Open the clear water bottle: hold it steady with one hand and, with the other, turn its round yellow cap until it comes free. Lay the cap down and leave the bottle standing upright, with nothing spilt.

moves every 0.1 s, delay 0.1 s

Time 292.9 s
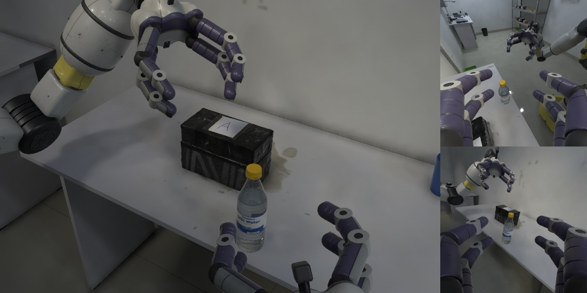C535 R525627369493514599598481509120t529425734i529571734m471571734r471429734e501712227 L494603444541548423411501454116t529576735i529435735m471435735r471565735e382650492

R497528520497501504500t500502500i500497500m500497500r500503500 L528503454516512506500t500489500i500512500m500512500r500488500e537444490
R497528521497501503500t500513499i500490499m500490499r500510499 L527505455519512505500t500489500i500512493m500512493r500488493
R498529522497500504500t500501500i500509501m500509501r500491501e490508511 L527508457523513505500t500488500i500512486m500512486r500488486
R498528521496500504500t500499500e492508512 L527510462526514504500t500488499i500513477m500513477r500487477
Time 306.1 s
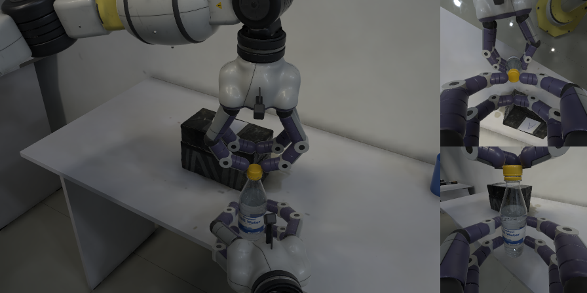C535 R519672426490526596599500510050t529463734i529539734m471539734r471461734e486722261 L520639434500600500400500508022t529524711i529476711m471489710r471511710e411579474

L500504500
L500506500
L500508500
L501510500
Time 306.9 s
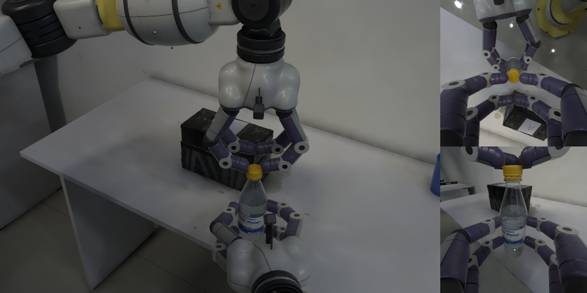C535 R519672426490526596599500510050t529463734i529539734m471539734r471461734e486722261 L520640434500600499400501508023t529524710i529476710m471489710r471511710e410579474

hold
hold
L500511500
L500512500
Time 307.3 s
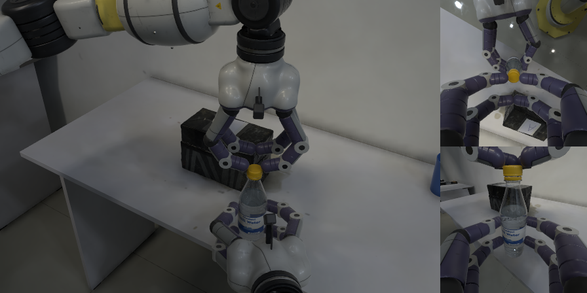C535 R519672426490526596599500510050t529463734i529539734m471539734r471461734e486722261 L520640434500600498400501508023t529524710i529476710m471489710r471511710e410580474

hold
L501513500
hold
hold
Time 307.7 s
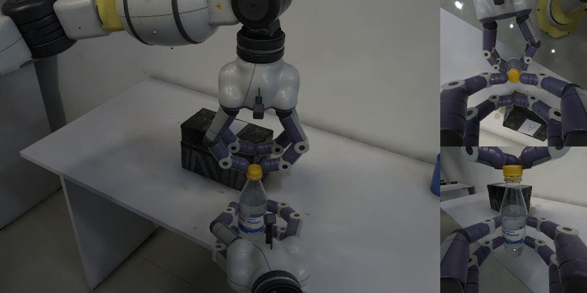C535 R519672426490526596599500510050t529463734i529539734m471539734r471461734e486722261 L520640434501600498400501508023t529524709i529476709m471489710r471511710e410580474

L500506500
L500500500t500497500i500505499m500502499r500498499
L500500500t500499500i500502500m500501500r500499500
Lt500501499i500499499m500499500r500501500
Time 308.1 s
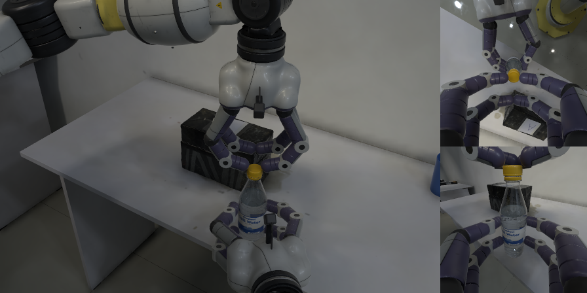C535 R519672426490526596599500510050t529463734i529539734m471539734r471461734e486722261 L520639434500600499400500508022t529524710i529476711m471489710r471511710e411579474

L500501500t500504499i500497499m500497500r500503500
Lt500506500i500494500m500495500r500505500
Lt500513501i500485504m500479500r500521500
Lt500506501i500491501
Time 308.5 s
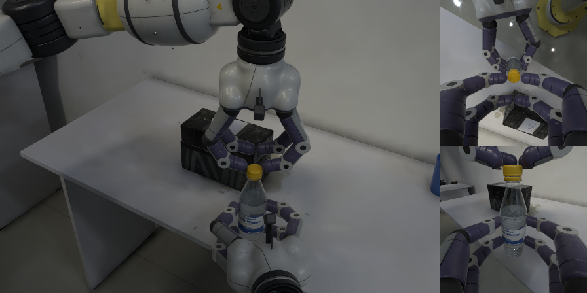C535 R519672426490526596599500510050t529463734i529539734m471539734r471461734e486722261 L520640434500600500400500508032t529529710i529472710m471485710r471515710e411579474

Li500497499
Li500502498
hold
hold
L500499500
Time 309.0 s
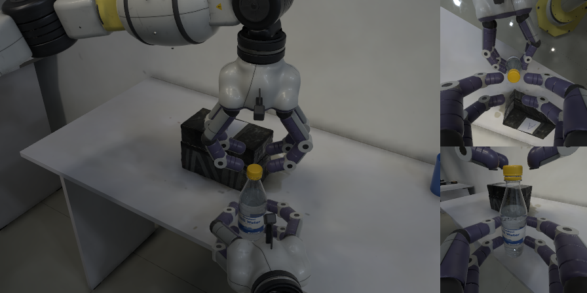C535 R519672426490526596599500510050t529463734i529539734m471539734r471461734e486722261 L520640434500600500400500508043t529534711i529466710m471467710r471533710e411579474

L500498500
hold
hold
hold
hold
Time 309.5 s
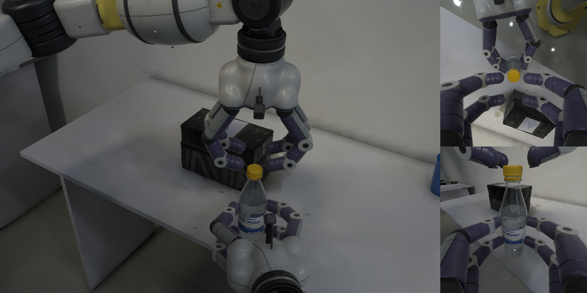C535 R519672426490526596599500510050t529463734i529539734m471539734r471461734e486722261 L520639434500600500400500508042t529534711i529466710m471467710r471533710e411579474

hold
L500501500t500497500i500502500m500502500r500498500
Rt500518495r500528491 L500502500t500494498i500507498m500507498r500493498
Lt500494500i500505500m500504500r500496500
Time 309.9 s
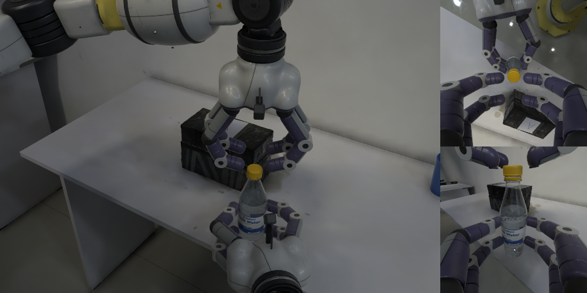C535 R519672426490526596599500510050t529463734i529539734m471539734r471461734e486722261 L520639434500600500400500508039t529532711i529467710m471468710r471532710e411579474

Li500504501m500504501r500496501
Li500503501m500503501r500497501
Lt500498501i500504501m500504501r500496501
Lt500497500i500505500m500505500r500495500
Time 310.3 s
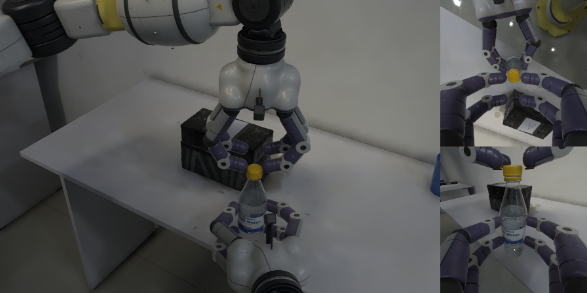C535 R519672426490526596599500510050t529462734i529538734m471539734r471461734e486722261 L520640434500600500400500508029t529527711i529473710m471473710r471527710e411579474

Lt500496500i500505500m500505500r500495500
Lt500501500i500501500m500505500r500495500
Lm500505500r500495500
Lt500501499m500505500r500495500
